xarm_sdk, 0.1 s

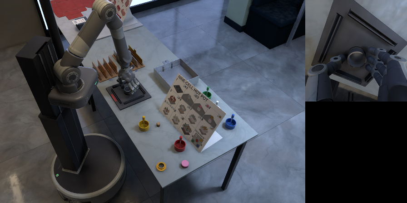R 281 323 848, 2 0 -100, 95 -32 2, 65, tips 0 -44 176, 30 42 178, 0 44 178, -30 42 178. Base. Camera 779 -1010 2199, -16 67 -73, 97 23 0
arm.set_servo_cartesian([280.9, 322.8, 848.3, 179.0, -0.1, 71.6])
arm.set_gripper_position(360)
arm.move_thumb(0.0, -44.2, 175.9)
arm.move_index(30.3, 41.9, 177.5)
arm.move_middle(0.0, 43.6, 178.0)
arm.move_ring(-30.3, 41.8, 177.5)
base.move(0.0, 0.0, 0.0)

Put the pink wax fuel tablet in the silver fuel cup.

arm.set_servo_cartesian([281.0, 323.0, 853.6, 179.0, -0.1, 71.6])
arm.set_gripper_position(364)
arm.move_thumb(0.0, -45.1, 176.0)
arm.move_index(30.3, 42.6, 177.6)
arm.move_middle(0.0, 43.2, 178.0)
arm.move_ring(-30.3, 42.6, 177.6)
